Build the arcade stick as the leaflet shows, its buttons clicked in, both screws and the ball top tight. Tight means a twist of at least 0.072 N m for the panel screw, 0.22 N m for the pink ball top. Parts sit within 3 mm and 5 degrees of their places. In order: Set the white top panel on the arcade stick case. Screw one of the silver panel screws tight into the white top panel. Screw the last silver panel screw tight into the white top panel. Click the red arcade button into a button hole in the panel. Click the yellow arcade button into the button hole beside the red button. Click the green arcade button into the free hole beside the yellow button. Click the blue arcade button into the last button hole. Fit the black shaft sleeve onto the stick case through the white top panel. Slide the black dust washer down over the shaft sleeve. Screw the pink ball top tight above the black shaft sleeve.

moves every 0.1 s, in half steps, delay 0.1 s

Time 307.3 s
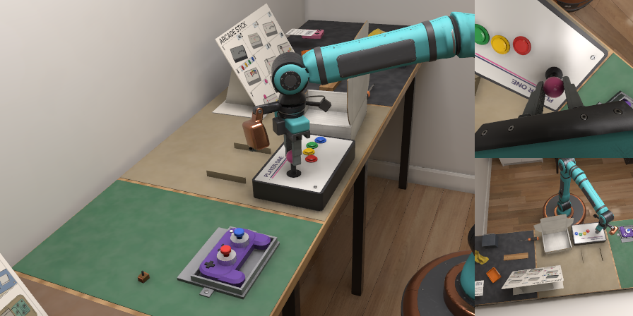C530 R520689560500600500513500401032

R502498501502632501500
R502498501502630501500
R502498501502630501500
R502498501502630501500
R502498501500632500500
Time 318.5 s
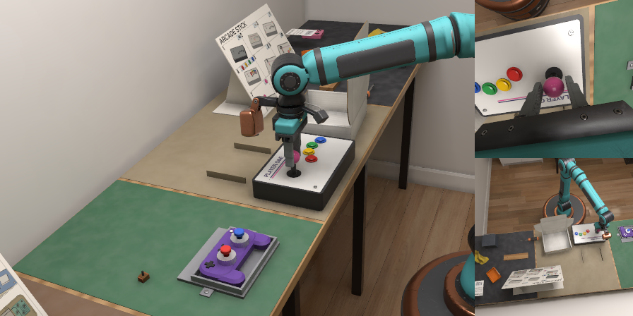C530 R520690560500600500479500402041

R504498501500368500500
R504498501500368500500
R502498501500370500500
R502498499500370500500
R502498499500370500500
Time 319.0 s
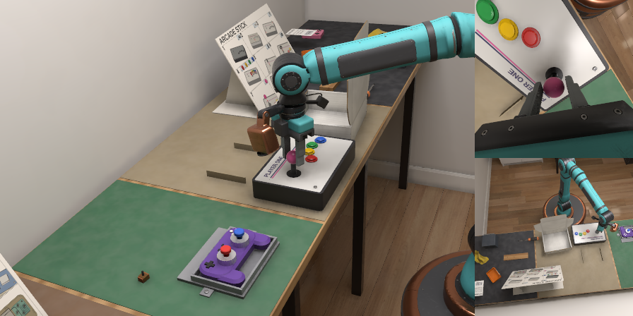C530 R520690561500600500573500432041

R502498499500370500500
R502498501500370500500
R502496501501370498500
R502496501501370498500
R502496501501370498500
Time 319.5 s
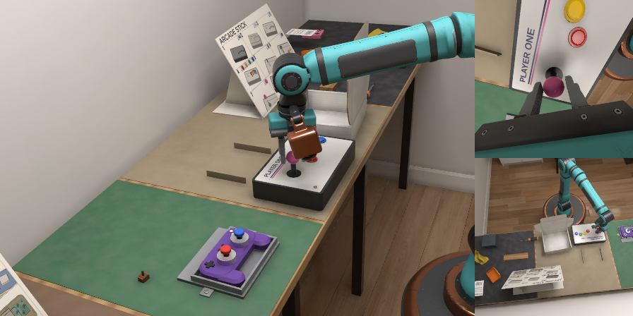C530 R520690560500600500596500527041

R502498501500370500500
R504498501500370500500
R504498499500394500500
R504498499500438500500
R502498499500476500500
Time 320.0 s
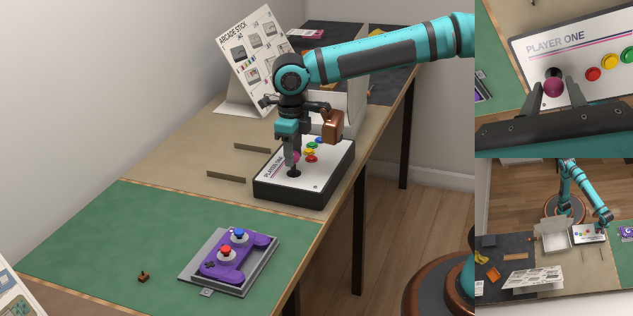C530 R520690560500600500534500594041

hold
R502496501500500500488
hold
hold
hold
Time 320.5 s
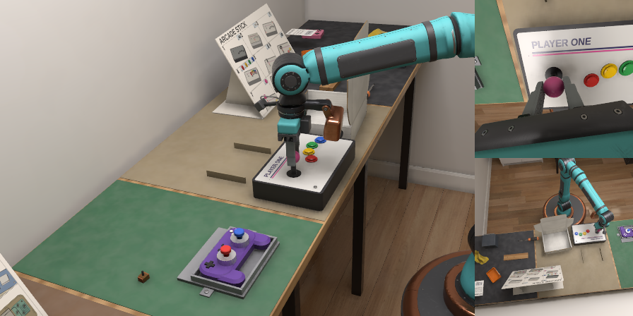C530 R520690560500600500529500596033

R502498501500526500500
R502498501500568500496
R502498501500608500500
R502498501500626500500
R502498501500630500500
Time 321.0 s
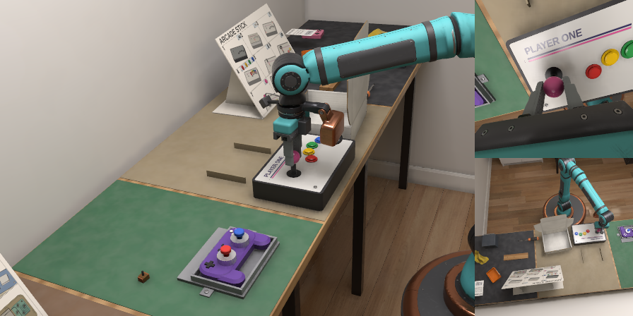C530 R520690560500600500568500573033

R502498501500630500500
R502498501500630500500
R502498501500632500500
R504498501500632500500
R504498501500630500500
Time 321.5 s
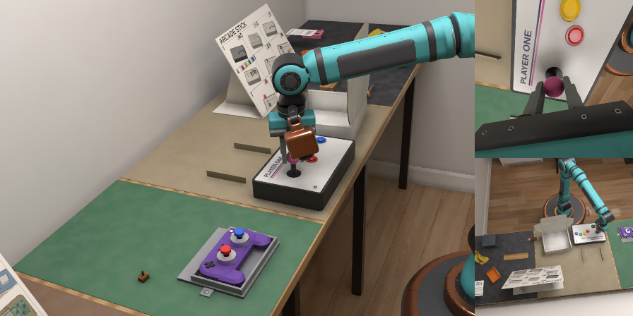C530 R520690560500600500598500479033

R504498501500630500500
R504498501500630500500
R504498501500630500500
R504498501500630500500
R504498501500632500500
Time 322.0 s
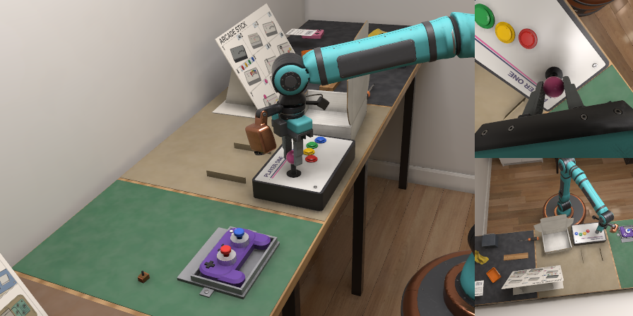C530 R520690560500600500533500406033

R504498501500632500500
R504498499500630500500
R504498499500630500500
R504498499500630500500
R504498499500630500500
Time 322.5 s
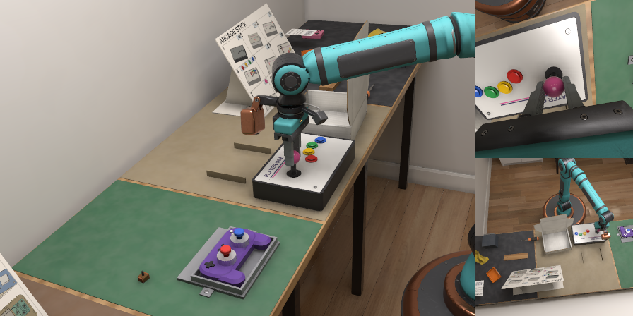C530 R520690561500600500436500423033

R504498499500630500500
R504498499500630500500
R504498499500632500500
R502498499500632500500
R502496499500630500500
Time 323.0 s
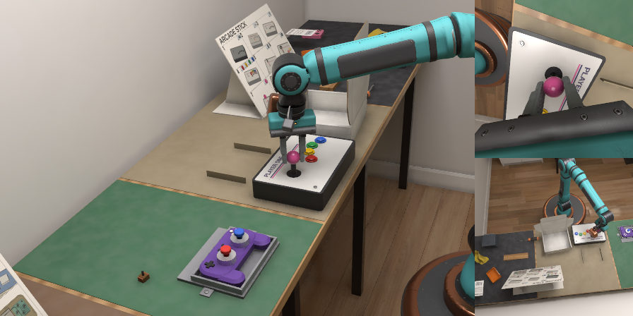C530 R520690561500600500401500515033

R502498499500630500500
R502498499500630500500
R502496499500630500500
R502496501500606500500
R502496501500562500500
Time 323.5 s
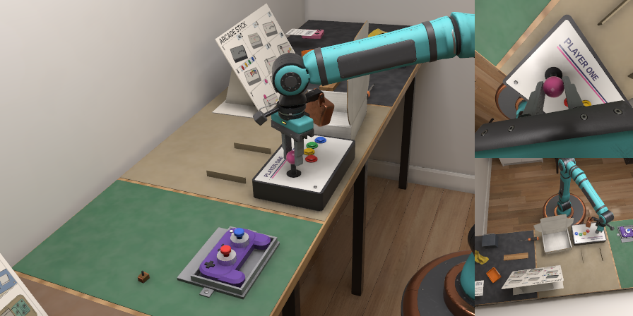C530 R520690560500600500461500592033

hold
R502496501500504500500
hold
hold
R502496499500500500510
R502496499500500500508
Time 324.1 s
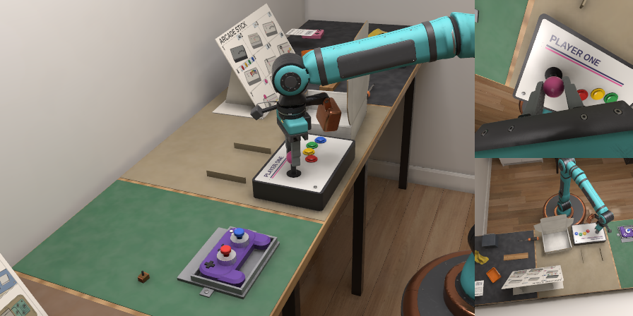C530 R520690560500600500478500598033

hold
hold
R502498501499476502500
R502498501500432500500
R504498501500394500500
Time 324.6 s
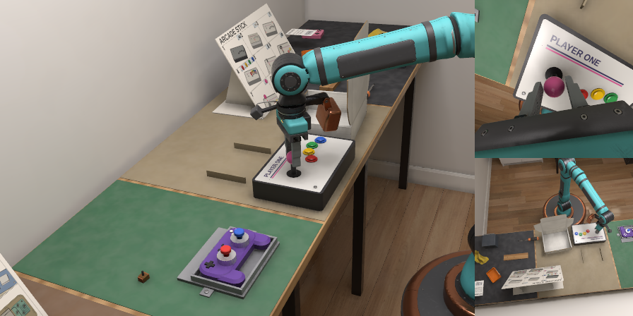C530 R520690560500600500471500596041

R504498501500374500500
R504498501500372500500
R502496499500370500500
R502498499500372500500
R502498499499372502500
